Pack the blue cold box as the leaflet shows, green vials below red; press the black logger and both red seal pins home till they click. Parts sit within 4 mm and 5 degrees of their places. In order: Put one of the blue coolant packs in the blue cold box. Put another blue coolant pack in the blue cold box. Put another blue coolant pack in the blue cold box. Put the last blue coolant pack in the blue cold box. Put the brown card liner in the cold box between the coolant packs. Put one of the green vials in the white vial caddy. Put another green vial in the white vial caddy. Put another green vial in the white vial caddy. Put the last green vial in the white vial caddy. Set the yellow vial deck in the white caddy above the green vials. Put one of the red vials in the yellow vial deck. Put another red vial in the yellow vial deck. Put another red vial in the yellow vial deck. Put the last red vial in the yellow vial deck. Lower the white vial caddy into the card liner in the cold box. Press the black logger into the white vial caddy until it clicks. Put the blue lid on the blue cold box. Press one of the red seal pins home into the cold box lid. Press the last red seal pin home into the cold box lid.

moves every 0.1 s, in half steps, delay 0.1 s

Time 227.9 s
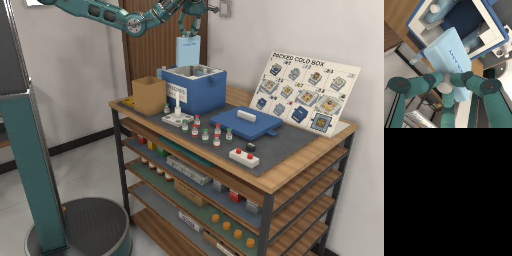C526 R499552596480593531454519413015t500483652i511506652m485509652e448539564

R499496497t498526485i488494494m526474476 B500500539
Rt498526485i488494494m526474476 B500500532
Rt498526485i488494494m526474476 B500500525
Rt498526485i488494494m526474476 B500500518
R501498496t498526485i488494494m526474476 B500500510
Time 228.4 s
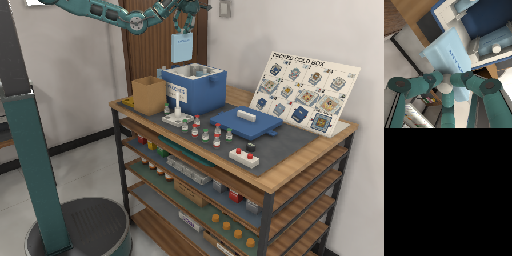C526 R492552616476593528466519408015t500483652i511506652m485509652e446539577

Rt498526485i488494494m526474476
Rt498526485i488494494m526474476
R499496497t498526485i488494494m526474476
Rt498526485i488494494m526474476
Rt498526485i488494494m526474476
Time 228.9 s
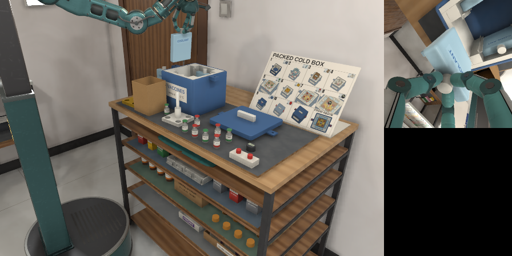C526 R492552619475593528468519407015t500483652i511506652m485509652e446539579

Rt498526485i488494494m526474476
Rt498526485i488494494m526474476
Rt498526485i488494494m526474476
Rt498526485i488494494m526474476
Rt498526485i488494494m526474476
Rt498526485i488494494m526474476
R501506503497498497500t498526485i488494494m526474476
R503518508490496492500t498526485i488494494m526474476
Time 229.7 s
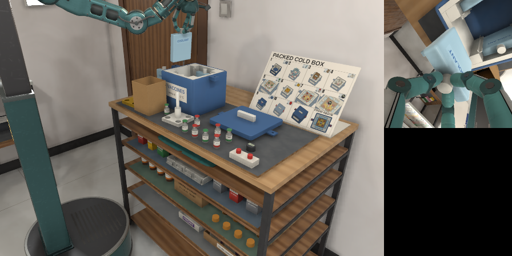C526 R492552618476593527468519407015t500483652i511506652m485509652e446539579

R505526510490494492500t498526485i488494494m526474476
R503528510491496495500t498526485i488494494m526474476
R502522505495498496500t498526485i488494494m526474476
R502512501t498526485i488494494m526474476
Rt498526485i488494494m526474476
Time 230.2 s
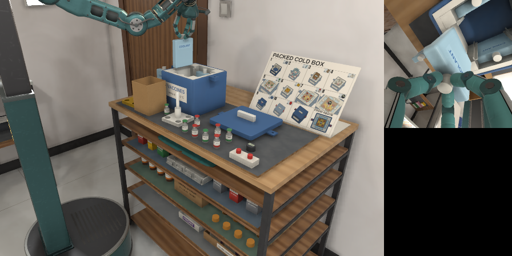C526 R493559620480596520472514405015t500483652i511506652m485509652e445542582

Rt498526485i488494494m526474476
Rt498526485i488494494m526474476
R497498501t498526485i488494494m526474476
Rt498526485i488494494m526474476
Rt498526485i488494494m526474476
R498502499498500499500t498526484i488494494m526474476
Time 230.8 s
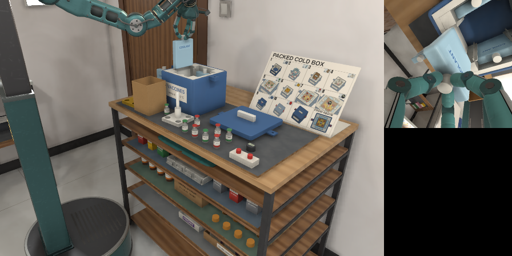C526 R493560620480596520472514405015t500483652i511506652m485509652e444542582

R498510499496500499500t498526484i488494494m526474476
R497518501t498526485i488494494m526474476
R499522502t498526485i488494494m526474476
R500534500t498526485i488494494m526474476
R498548499t498526484i488494494m526474476
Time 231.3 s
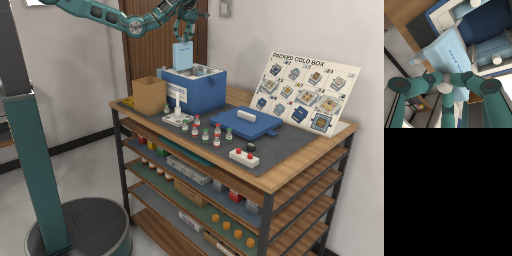C526 R493563620481596519472513405015t500483652i511506652m485509652e443544582

R499566497t498526484i488494494m526474476
R500582500t498526484i488494494m526474476
R500592500t498526485i488494494m526474476
R498590499t498526485i488495494m526474476
R498576499t498526485i488495494m526474476
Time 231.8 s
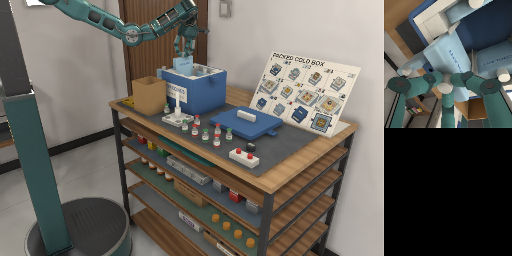C526 R493583620480596518472512405015t500483652i511506652m485509652e439553581

R499560497t498526484i488495494m526474476
R498544499t498526484i488495494m526474476
R498532499t498526485i488495494m526474476
R500520500t498526485i488495494m526474476
R500510500t498526485i488495494m526474476
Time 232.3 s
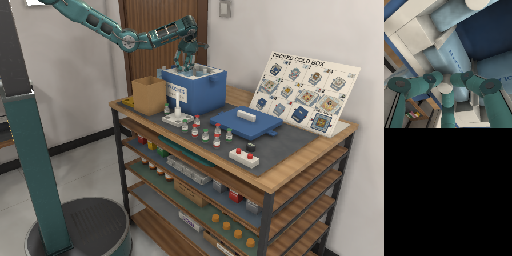C526 R493599620480596519472513405015t500483652i511506652m485509652e435558581

Rt498526484i488495494m526474476
Rt498526484i488495494m526474476
Rt498526484i488495494m526474476
Rt498526485i488495494m526474476
R497500501t498522487i490495495m524477480
Rt499510496i496498499m511490494
R497498501t500499500i501500500m499500500
Rt500499500
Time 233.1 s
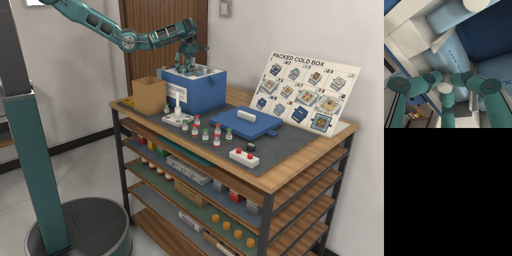C526 R493601620480596519472513405016t500482653i511506652m484509653e435558581

Rt500499499i502501499m499501499
Rt500499499m498501499
Rt500497499i505503500m496502500
Rt500493500i509505501m492504500
Rt500492500m491505501
R497490503m491505501
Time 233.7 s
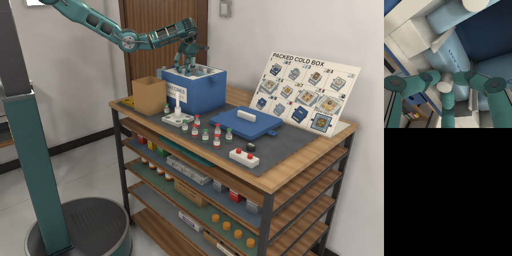C526 R493600620481596519472513405024t500478652i516509652m482510652e435558581

R496478505t500493500i503502500m492505501
R495458507t500495501
R493440508500498500500t500496501m498501500
R481440521499492491500t500506499i491495497m509495497
R468452537501482481500t500516495i481489491m521488492
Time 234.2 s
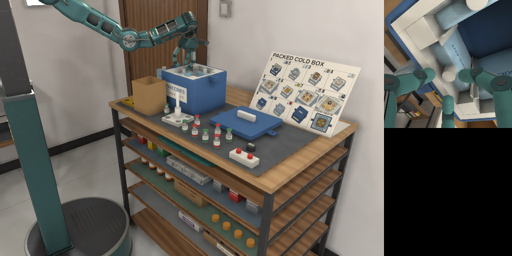C526 R493592621481596519472513405041t500470652i522513652m473516652e436557581

R457476550501476475500t500502501i501501501m501499501
R456494553502476473500t500497502m496502503
R453508555501476475500
R451514554501474475500
R449518553504474474500
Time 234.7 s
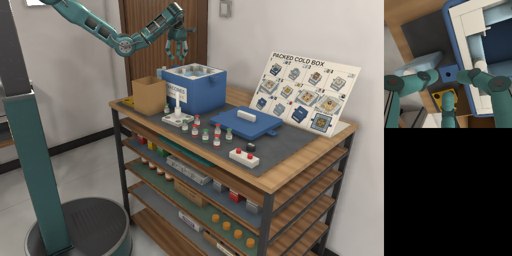C526 R483586633499598518494518402032t500475652i520512652m479512652e428565588

R448520551504476474500
R449524549502476473500
R449526549502476473500
R453524544502476477500
R460520536502480479500
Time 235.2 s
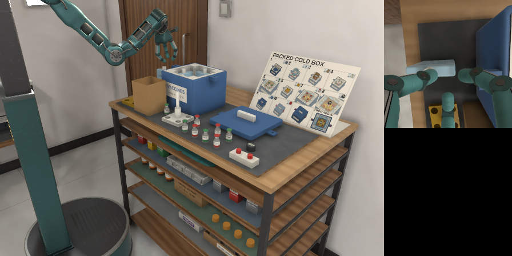C526 R471591645517596521518518403034t500474652i522513653m478513652e413576592

R473516526501486486500
R483510517501492492500
R493504508501496496500
hold
hold
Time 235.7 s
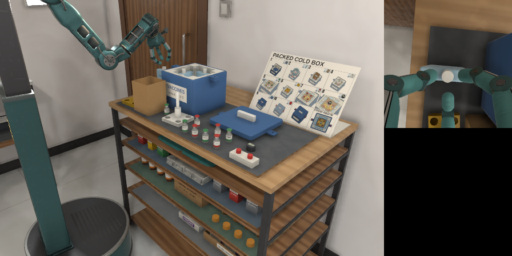C526 R463595653528593526534515407034t500474652i522513653m478513652e406580592

hold
R501510498
R501522498
R500536500
R502540501500498500500
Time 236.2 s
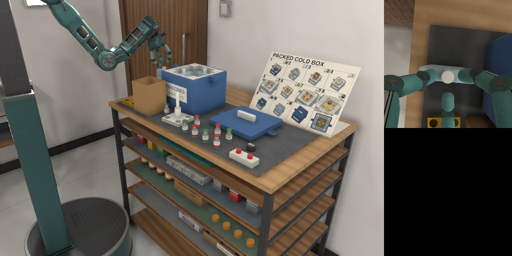C526 R463599653528593526534516407034t500474652i522513653m478513652e405581592

R500536500
R500526500
R500516500
R500510500
hold
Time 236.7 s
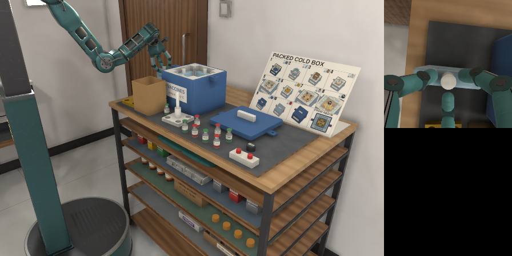C526 R464606653527593526535516408034t500474652i522513653m478513652e403583590

hold
hold
Rt500505500i495497500m504498500
hold
Rt500505500m504497500
Rt500505500i495497500m504497500
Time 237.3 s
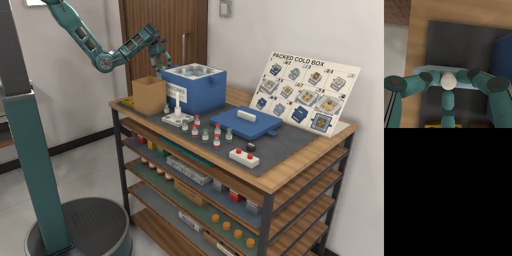C526 R464606653527593526535516408028t500478652i519511653m480512653e403583590

Rt500505500i499500500m504497500
Rt500500499m505497500
Rt500499500m505497500
Rm505497500
Rm505497500
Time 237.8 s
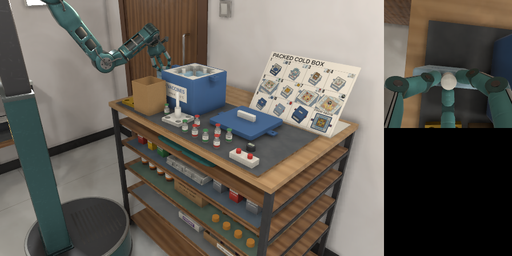C526 R464606653527593526535516408021t500480653i518510653m486508653e403583590

Rm505497499
Rm506497499
Rm506497499
Rt500503499i497498499m502499499
Rt500511495i486492493m511493492
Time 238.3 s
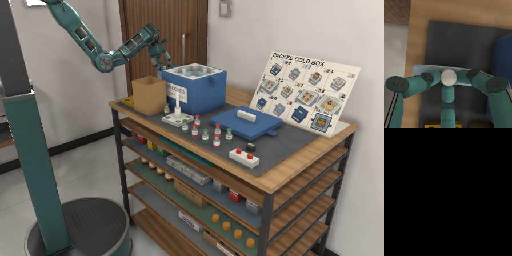C526 R464606653527593526535515408018t500479653i519511653m492505653e403583590

Rt500519490i476486485m521488483
Rt500524487i469482479m527484477
R500490500t500520489i473484482m519489485
R500478500t500508496i488493493m505497497
R508454501500504500500t500509495i487492492m506496496
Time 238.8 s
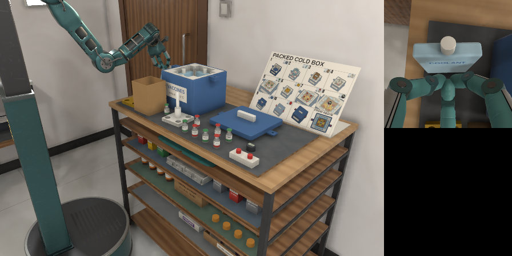C526 R464605653527593526535516408001t500488649i510506649m503498645e403583590

R517428505500506500500t500498503i501501503m493504508
R516444504t500499503
Rt500500502i499500502
Rt500504500i496498500m497502503
Rt500505500i495497500
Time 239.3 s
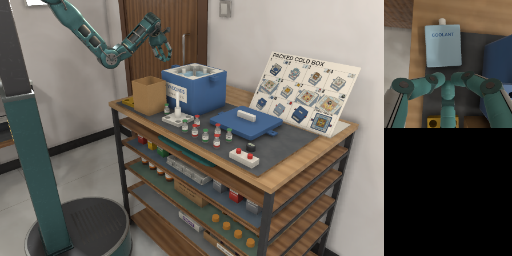C526 R466595653528593525533516407004t500486653i512507653m496502652e408579593

R501500503500502500500t500498500i502501500m491505500
R507502509501506503500t500491500i508504500m486508500
R514506518505514504500t500485500i513507500m483510500
R523510530508524507500t500483500i516509500m482510500
R530512539512530509500t500482500i517510500m483510500
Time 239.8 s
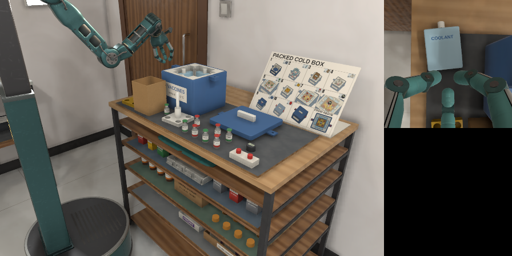C526 R468595655528593525527517405020t500480653i516509653m485509652e408579594

R533514543512532509500t500482500i517510500m483510500
R533516543512534509500t500482500i517510500m483510500
R534516545513536510500t500482500i516509500m483510500
R535514544513536510500t500482500i516509500m483510500
R535514544513534510500t500482500i516509500m484509500
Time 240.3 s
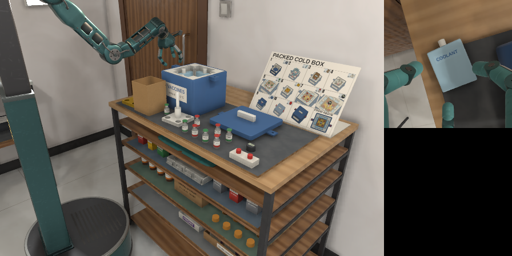C526 R477599667526593526493529405083t500449653i543525653m457525653e410575599

R535514544514534508500t500483499i516510499m484509499
R533518541514534508500t500483499i516510499m484509499
R533518541516534508500t500482499i516509499m484509499
R534516539516534508500t500487500i513508500m487508500
R532514538514534508500t500492500
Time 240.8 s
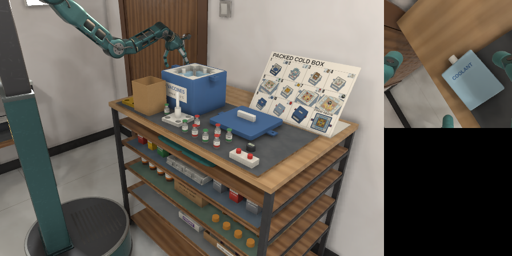C526 R486604679527592530462538416140t500421652i568539653m432539652e413570605

R528514532515530506500t500497500
R522512526513524505500
R515510517509516504500
R509504510506510502500
R503502503
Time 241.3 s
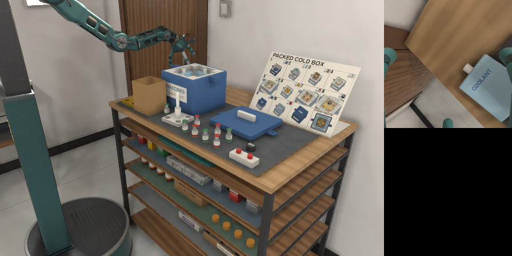C526 R492607686528590533443544430148t500416652i573542653m427542652e416564610

hold
hold
R500500500
R500506500e500506500
R500520500e500520500
R500538500e500536500
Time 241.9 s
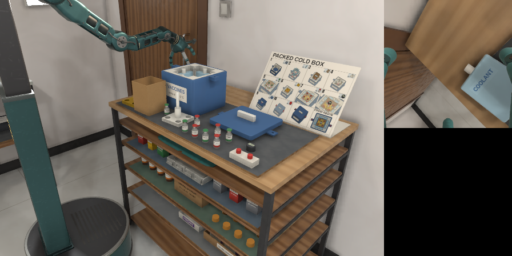C526 R492607686528590534442544431148t500416652i573542653m427542652e416564611

R500550500e500544500
R502552501e500544500
R502550501e500544500
R501546498e500544500
R501536498e500542500
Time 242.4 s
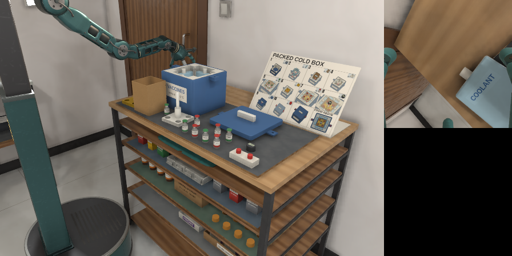C526 R492620686528590534442544431148t500416652i573542653m427542652e416575611

R500520500e500534500
hold
hold
hold
hold
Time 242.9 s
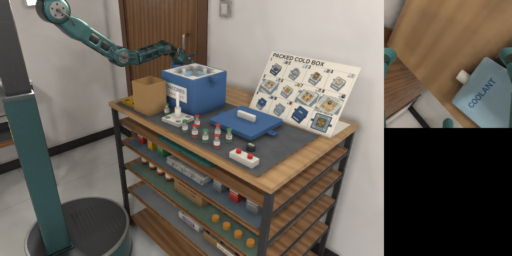C526 R492625686528590534442544431148t500416652i573542653m427542652e416581611

R500502500
R500512500
R501522498
R501532498
R500538500
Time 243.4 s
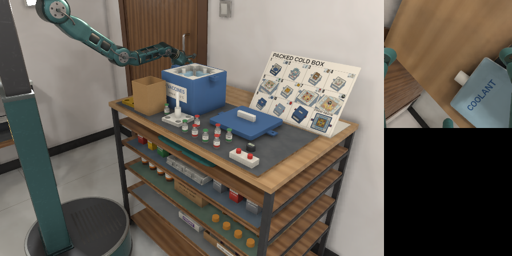C526 R492628686528590534442544431148t500416652i573542653m427542652e416581611

R500534500
R500524500
R500514500
R500508500
hold
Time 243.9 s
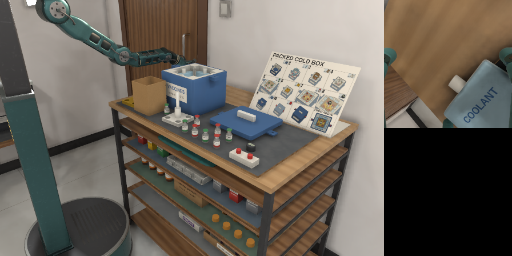C526 R492634686528590534442544431148t500416652i573542653m427542652e417580611

R500502500
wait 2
Ri502501498m499501499
Ri498499500m503498500
Rm503498501
Ri496497501m504498501
Ri496498501m504497501
Ri496498501
Ri496498501m503498501
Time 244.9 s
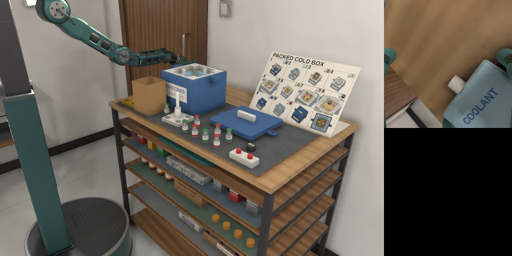C526 R492635686528590534442544431145t500416652i569540653m432539653e417580612

Ri496498501m503498501
Rm503498500
Ri497498500
Rm502499500
Ri498499500m503498500
Ri497498500
R498494499m504498500
R499484497501500498500i497498500m505497500
R498474495i496498500m505497501
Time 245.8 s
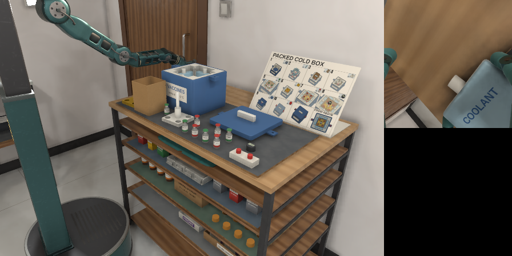C526 R492635686528590534442544431136t500416652i563536654m437536653e417581611

R494466493503500499500i495497501
R493464491503500499500
R493466491503500499500
R494474493501500498500
R496484494
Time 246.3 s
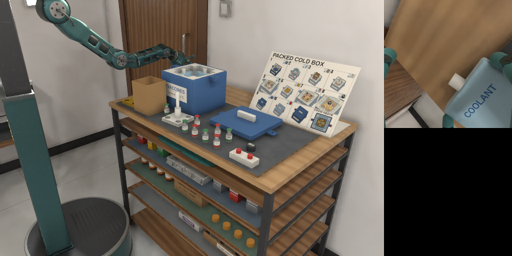C526 R491627684530589535443546432136t500416652i563536653m437536653e414585609

hold
hold
hold
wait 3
Ri492495500m509495500
hold
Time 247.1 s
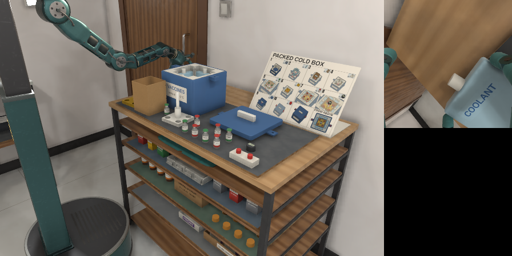C526 R491625684530588535443547432136t500416652i562536654m437536653e413586608

hold
hold
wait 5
R495490496
R493480491503498499500
R487468484503498497500
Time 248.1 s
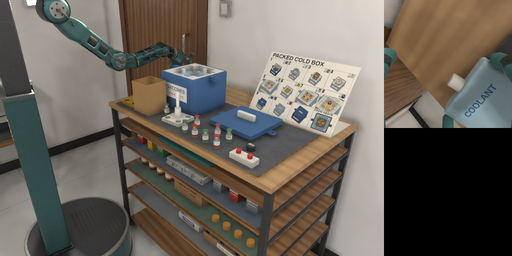C526 R490625683530589535443547432135t500416652i562536652m438536652e413586608

R483462478504500495500
R478460474504500495500
R475462471505500498500
R474466468505500498500
R472470468503500497500
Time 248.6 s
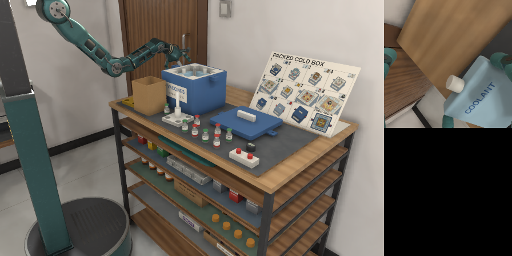C526 R486616679533586539445551434135t500416652i562536652m438536652e408593603

R469474464503500497500
R467478464503500497500
R469482464503500497500
R471488465503500497500
R472492468503500497500
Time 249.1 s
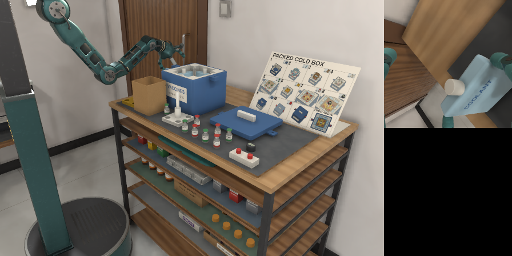C526 R478609669537583543447556437135t500416652i562536652m438536652e401599596

R473494470503500497500
R477498472503500497500
R480500475503500499500
R482500480503500499500
R487502484
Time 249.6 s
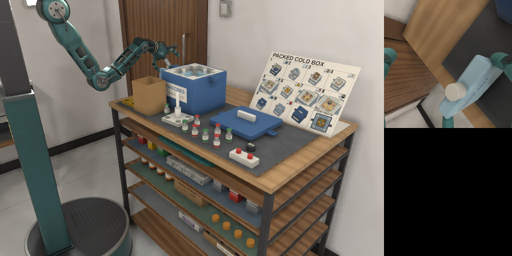C526 R471607661539580546449560439135t500416652i562536652m438536652e394604589

R491500490
R494500493500500500500
R497500497
hold
hold
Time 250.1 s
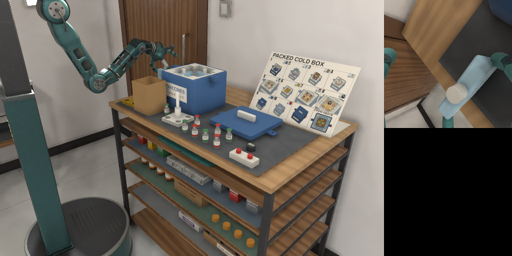C526 R469607658540579546449561439135t500416652i562536652m438536652e392606587

Ri502501501m498501501
hold
Ri501501502m499501502
Ri502501501m498501501
R500502500501500498500i505503500m495503500
Ri507504499m493504499
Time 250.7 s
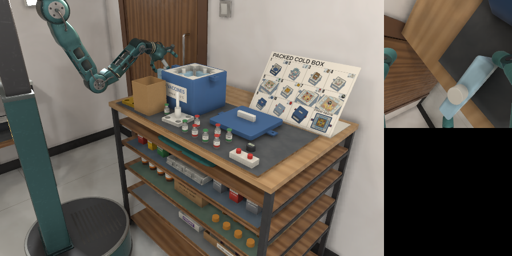C526 R469607658540579546449561439140t500416652i566538654m435537654e392606587

Ri507504498m493504498
Ri506503498m493504498
hold
hold
hold
hold
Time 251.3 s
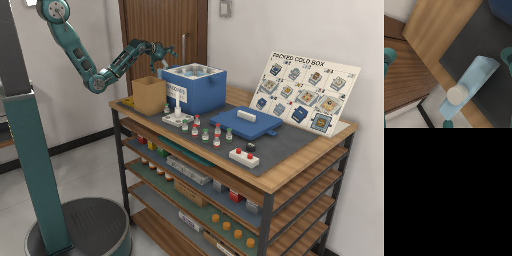C526 R469607658540579547450561439148t500416652i575543651m425543651e391606586

R500478500t500507500i493496501m507496501
R500456500t500513500i488493501m512493501
R500438500t500512500i488493501m512493501
R500434500t500509500i490494500m510494500
R500448500500498500500t500505500i490494500m510494500
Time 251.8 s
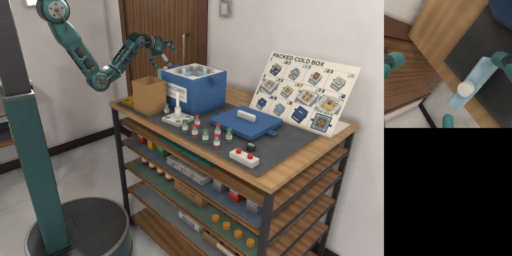C526 R469598658540579547450562439128t500428652i563536653m437536653e394604589

R500472500498496499500t500504500i490494500m510494500
R500492500496494499500t500505500i490494500m510494500
R501498498494492498500t500506500i490494500m510494500
R499500497494490498500t500508500i490494500m510494500
R499500497494488498500t500509500i490494500m510494500
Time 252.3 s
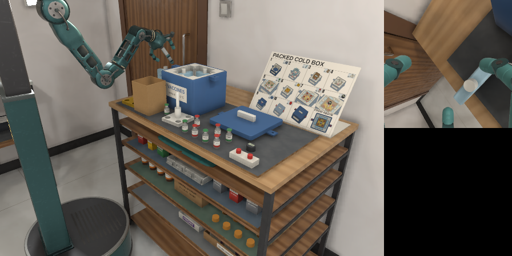C526 R469593658539580546454560435099t500437652i548528653m452528653e399602591

R498502499493486497500t500509500i490494500m510494500
R499502497491486496500t500509500i490494500m510494500
R499502497491484496500t500508500i490494500m510494500
R499502497491482496500t500510500i489494500m511494500
R499502497491482495500t500512500i489494500m511494500
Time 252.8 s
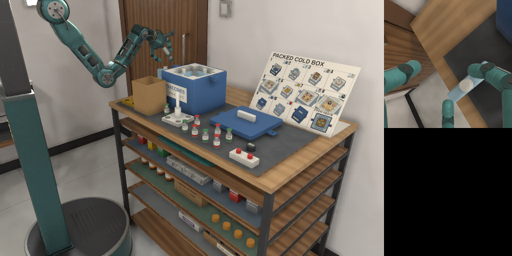C526 R468593657535582545465556425068t500450652i533519653m466519653e401601591

R499500497490482494500t500512500i491495500m510494500
R499500497489480496500t500512500i495497500m505497500
R499502497489480496500t500512500i497498500m503498500
R497504497489480496500t500503500i498499499m502499499
R497502497488478493500t500506498i489494496m511494496
